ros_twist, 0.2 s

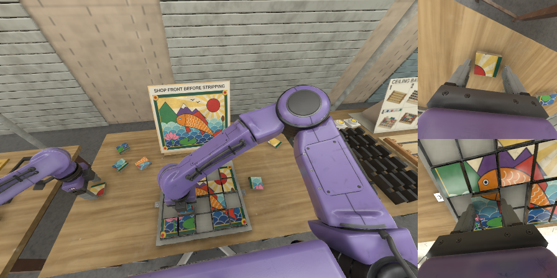R 302 53 49, 0 0 -100, -1 -100 0, 55. L 428 428 33, 0 0 -100, 98 19 0, 70. Base. Camera 128 -11 605, 66 -10 -75, -15 -99 0

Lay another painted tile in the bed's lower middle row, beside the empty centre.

right_twist: {linear: {x: 0.000, y: -0.005, z: -0.044}, angular: {x: 0.00, y: 0.00, z: 0.00}}
right_gripper: {position: 0.046}
left_twist: {linear: {x: 0.000, y: -0.001, z: -0.028}, angular: {x: 0.00, y: 0.00, z: 0.00}}
left_gripper: {position: 0.070}
cmd_vel: {linear: {x: 0.000, y: 0.000}, angular: {z: 0.00}}
